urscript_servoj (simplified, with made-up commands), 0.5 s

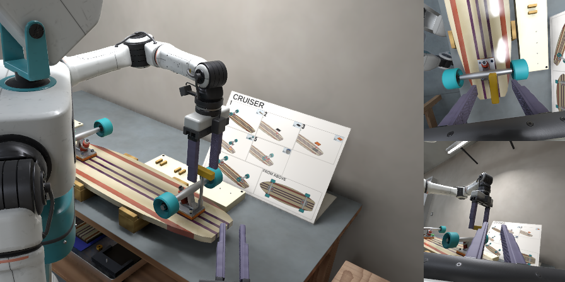R joints 1 28 2 89 -39 75 -95, 449 -179 190, 28 88 37, 95 -30 0, 30. L joints 101 24 -91 94 -80 92 -164, 459 72 191, 0 -1 -100, 80 59 0, 81. Torso joints 392. Base. Camera 151 -827 748, 30 84 -44, 95 -30 8
right: servoj([0.0238, 0.4933, 0.0266, 1.5563, -0.6872, 1.3045, -1.6503])
right: rq_move(196)
left: servoj([1.7619, 0.4145, -1.5905, 1.6321, -1.3941, 1.6107, -2.8570])
left: rq_move(94)
set_torso([0.392])
set_base([0.000, 0.000, 0.0000])

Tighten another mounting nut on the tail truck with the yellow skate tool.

right: servoj([0.0239, 0.4936, 0.0266, 1.5574, -0.6872, 1.3035, -1.6494])
left: servoj([1.8022, 0.4125, -1.6423, 1.6309, -1.3573, 1.5740, -1.9990])
set_base([0.000, 0.000, -0.0003])
